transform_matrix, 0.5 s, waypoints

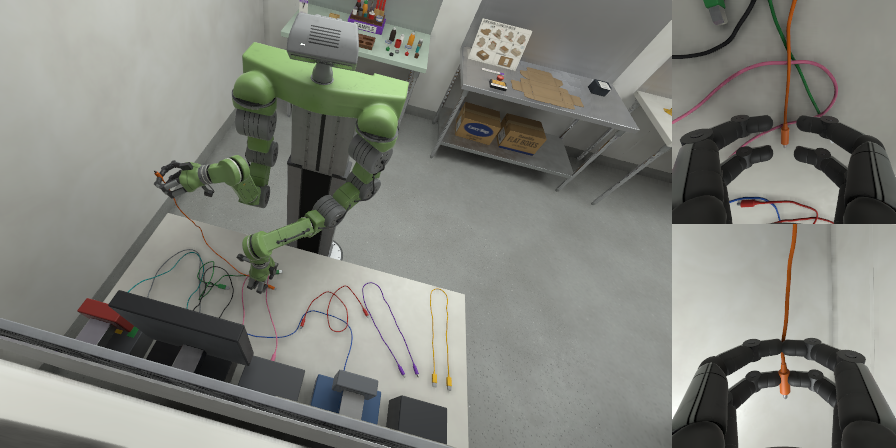R 347 -418 340, 20 -92 -34, 98 21 0, 0, tips 19 -8 131, 18 5 130, -18 11 129, -18 -10 129. L 450 -54 42, 0 3 -100, -99 15 0, 22, tips 19 20 131, 18 -19 130, -18 -19 131, -18 19 130. Base. Camera 894 175 1124, -59 -2 -81, -23 96 14
right matrix: -0.068 0.977 0.202 0.347 0.333 0.213 -0.918 -0.418 -0.940 0.005 -0.340 0.340; gripper: 0.000; thumb: 0.019 -0.008 0.131; index: 0.018 0.005 0.130; middle: -0.018 0.011 0.129; ring: -0.018 -0.010 0.129
left matrix: -0.151 -0.989 0.001 0.450 -0.988 0.151 0.026 -0.054 -0.026 0.003 -1.000 0.042; gripper: 0.022; thumb: 0.019 0.020 0.131; index: 0.018 -0.019 0.130; middle: -0.018 -0.019 0.131; ring: -0.018 0.019 0.130
base: 0.000 0.000 0.000

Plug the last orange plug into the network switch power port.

right matrix: -0.067 0.977 0.202 0.347 0.333 0.213 -0.919 -0.418 -0.941 0.006 -0.339 0.340; thumb: 0.018 0.016 0.110; index: 0.018 -0.028 0.097; middle: -0.018 -0.021 0.101; ring: -0.018 0.021 0.101
left matrix: -0.152 -0.988 0.004 0.450 -0.988 0.152 -0.016 -0.042 0.015 -0.006 -1.000 0.010; index: 0.018 -0.019 0.131; ring: -0.018 0.019 0.131
